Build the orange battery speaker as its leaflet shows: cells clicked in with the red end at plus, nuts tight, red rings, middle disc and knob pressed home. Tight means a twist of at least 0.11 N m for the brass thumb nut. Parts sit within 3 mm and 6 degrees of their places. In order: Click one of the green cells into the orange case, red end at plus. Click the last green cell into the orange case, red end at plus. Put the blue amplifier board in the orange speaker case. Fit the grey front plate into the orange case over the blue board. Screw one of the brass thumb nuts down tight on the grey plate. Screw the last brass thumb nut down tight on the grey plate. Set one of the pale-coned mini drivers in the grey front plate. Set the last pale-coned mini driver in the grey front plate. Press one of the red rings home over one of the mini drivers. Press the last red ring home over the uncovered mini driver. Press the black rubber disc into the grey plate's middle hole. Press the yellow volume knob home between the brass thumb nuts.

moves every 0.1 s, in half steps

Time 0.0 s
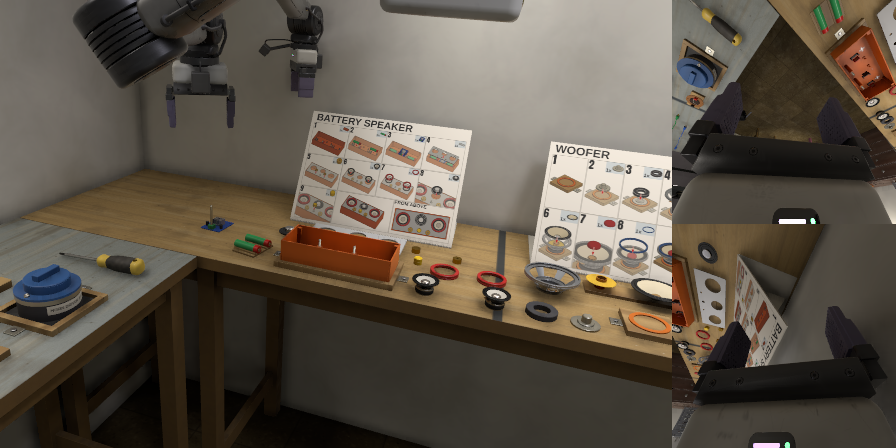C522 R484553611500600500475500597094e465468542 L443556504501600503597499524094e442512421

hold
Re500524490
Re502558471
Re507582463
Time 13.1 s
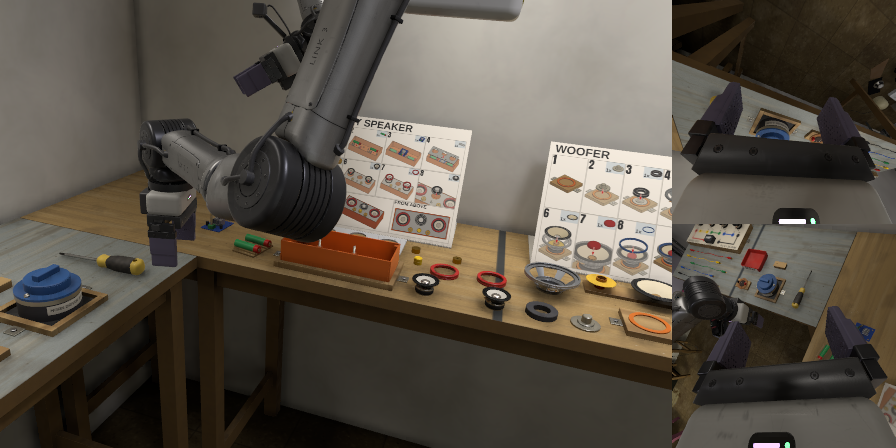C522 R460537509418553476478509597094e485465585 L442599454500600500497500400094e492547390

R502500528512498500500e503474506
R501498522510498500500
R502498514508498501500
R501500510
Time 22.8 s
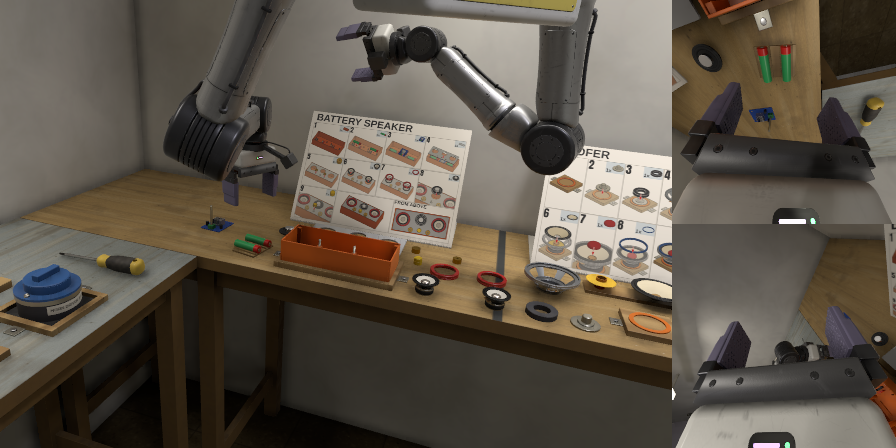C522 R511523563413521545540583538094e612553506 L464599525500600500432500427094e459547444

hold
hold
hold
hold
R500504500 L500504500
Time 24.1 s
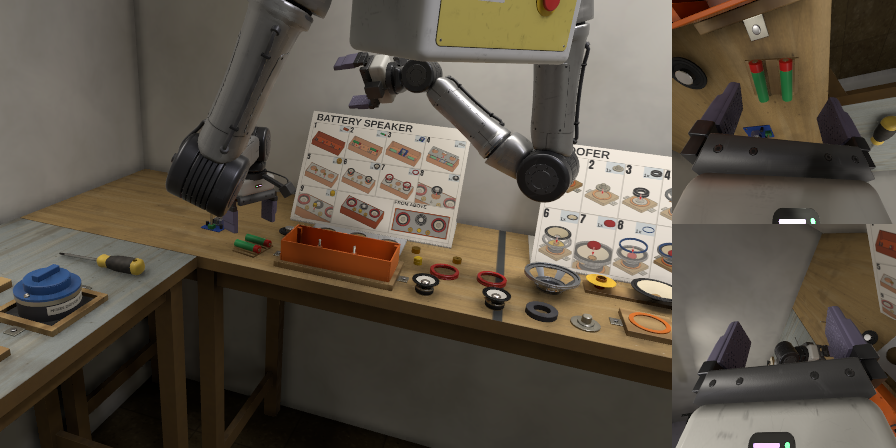C522 R510540563413521544540583538094e613568505 L463615525500600500432500426094e459562444

hold
hold
hold
hold
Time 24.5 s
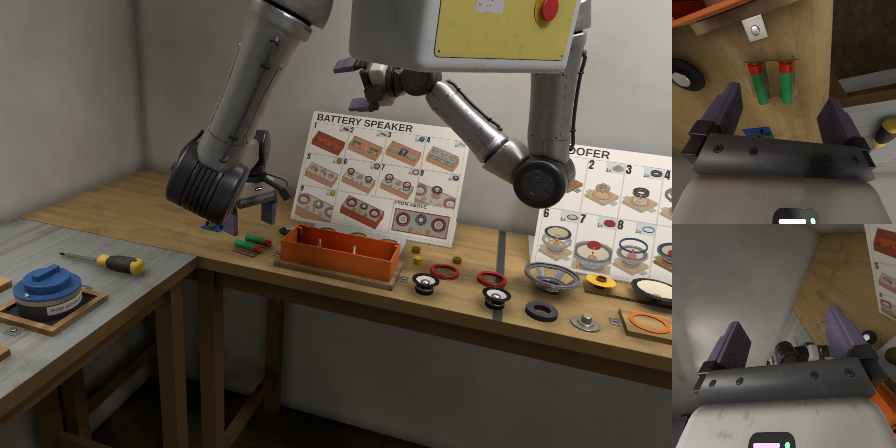C522 R510540563413521544540583538094e612570506 L463616525500600500432500426094e459564444

hold
L497510495500498500460
L495518490500496500460
L495514490500498500460
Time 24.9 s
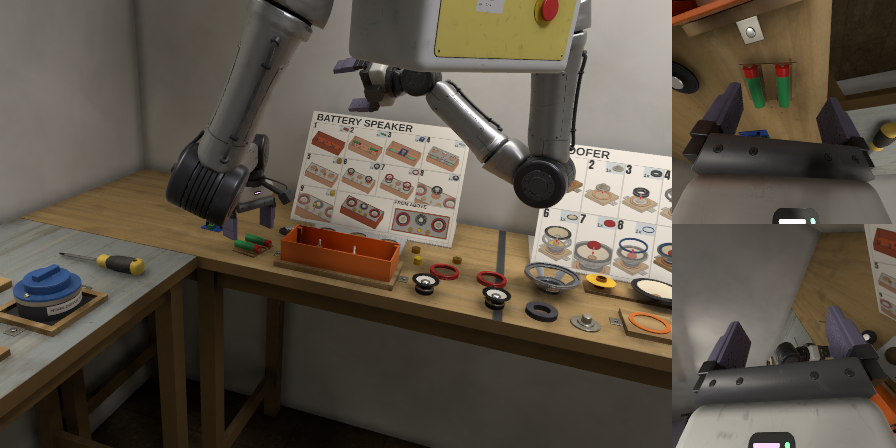C522 R510540563413521544540583538094e612570506 L463618524500600500433500425088e459565443

L497506497500500500460
L497502500500500500460
L500502500500500500460
L500500500500500500467
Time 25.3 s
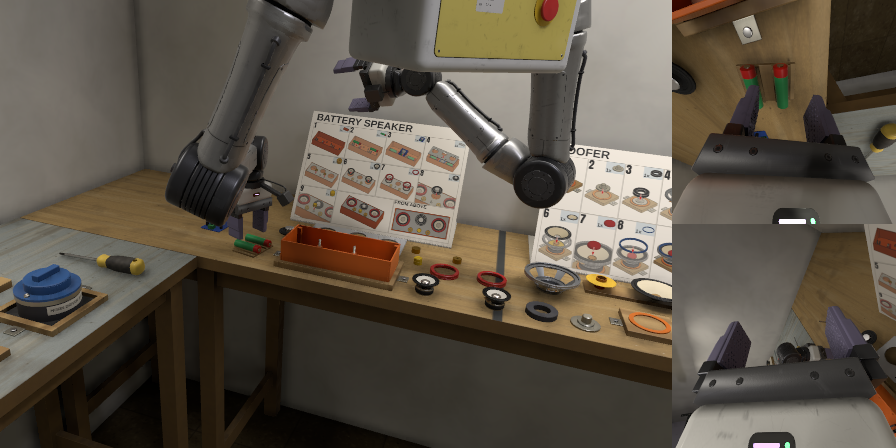C522 R510540563413521544540583538094e612570506 L462619524500600500433500425052e459565443

L500500500
hold
hold
hold
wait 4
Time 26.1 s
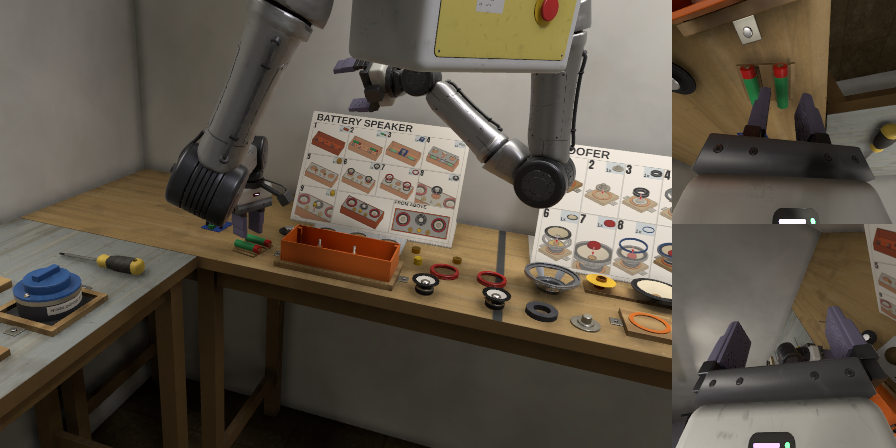C522 R510540563413521544540583538094e612570506 L462618524500600500433500425032e459565443

L500508503499484502500
L499516504499470502500
L500526506500470500500
L500532503502476501500
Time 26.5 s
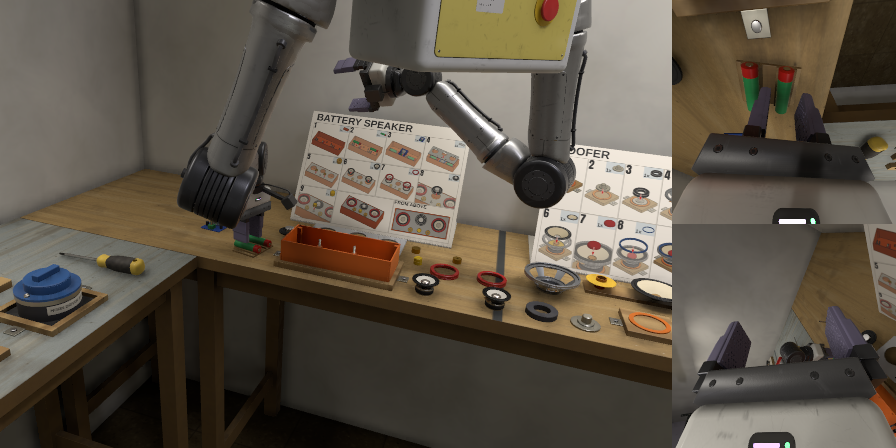C522 R510540563413521544540583538094e612570506 L462623525500600500448500415032e463566444

L499532502502484501500
L500528500
L500516500
L500506500
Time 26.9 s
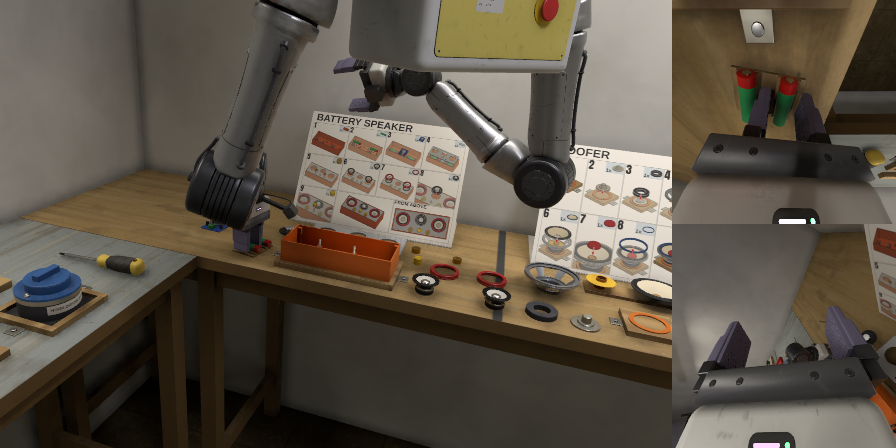C522 R510540563413521544540583538094e612570506 L462627525499600500452500412032e465567444

hold
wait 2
L502500501500500500477
hold
L500500500
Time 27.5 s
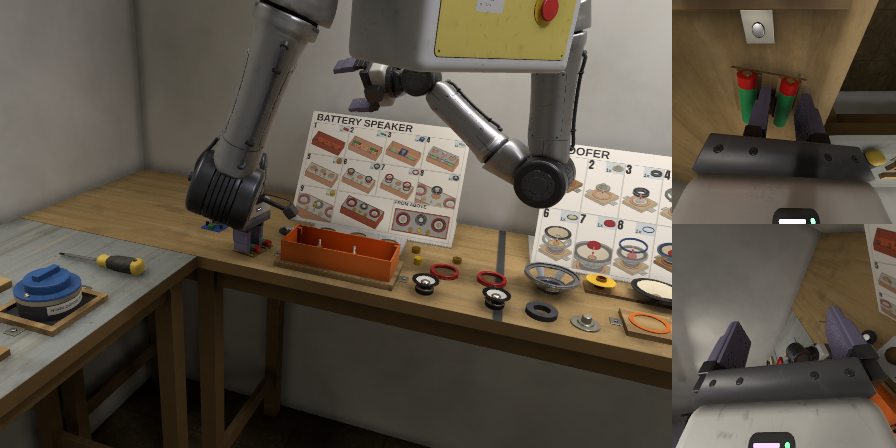C522 R510540563413521544540583538094e612570506 L462628525499600500452500412027e465567445

hold
hold
hold
L500488500
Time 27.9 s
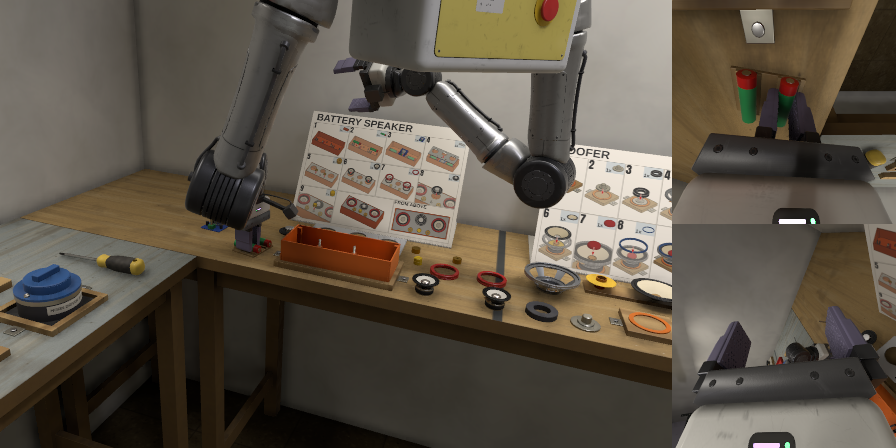C522 R510540563413521544540583538094e612570506 L462628525499600500452500412016e465567445

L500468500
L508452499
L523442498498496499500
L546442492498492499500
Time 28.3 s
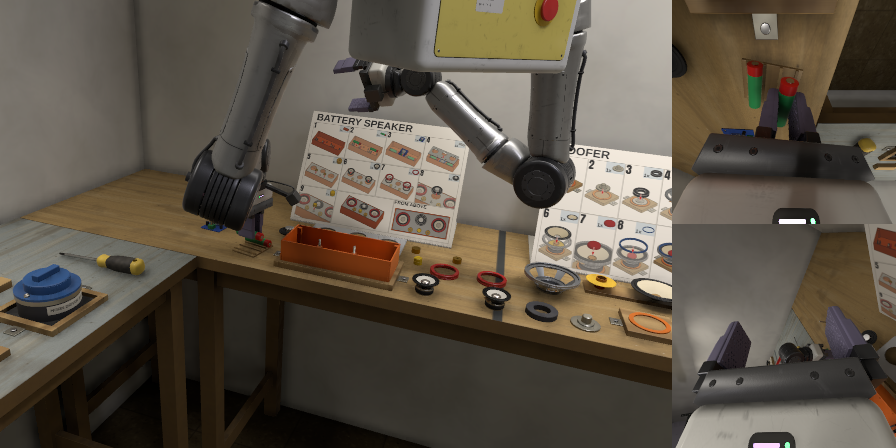C522 R510540563413521544540583538094e612570506 L464618525500600500453500412016e465567443

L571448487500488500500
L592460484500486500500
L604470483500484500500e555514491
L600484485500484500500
